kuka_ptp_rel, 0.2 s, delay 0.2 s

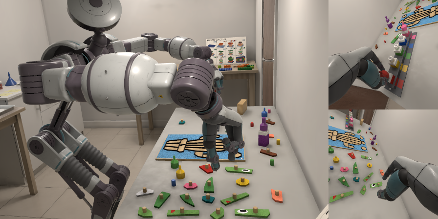R joints 138 72 -107 62 129 -74 -68, 743 -675 193, 0 0 -100, 62 78 0, 25, tips 21 26 154, 23 89 155, 9 54 93. L joints 134 77 -109 114 94 -45 -10, 673 347 101, 2 2 -100, -72 69 0, 10, tips 21 -38 153, 24 -80 155, 9 -55 79. Torso joints 348. Base. Camera 766 -1417 557, -21 93 -29, 98 20 -8

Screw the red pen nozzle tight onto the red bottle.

L: PTP_REL {A1 -2.78, A2 -3.21, A3 3.02, A4 -5.46, A5 8.74, A6 -9.03, A7 -19.08}
L: GRIP(0.0)
